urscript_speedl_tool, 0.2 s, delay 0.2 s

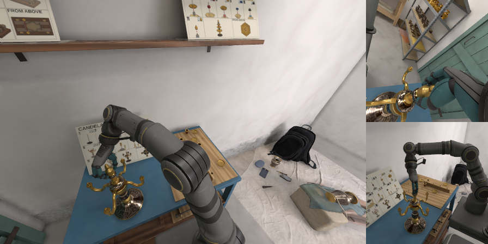R -275 420 263, 0 100 0, -48 0 -88, 26, tips 13 20 104, 20 58 106, 6 58 105. Base. Camera 707, 0 59 81, 100 0 0

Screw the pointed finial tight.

speedl(in_tool([0.000, 0.000, 0.000, 0.00, 0.00, 0.00]), a=5)
rq_move(238)
set_thumb([0.008, 0.108, -0.039])
set_index([-0.009, -0.039, -0.018])
set_middle([-0.005, -0.057, -0.024])
set_base([0.000, 0.000, 0.00])
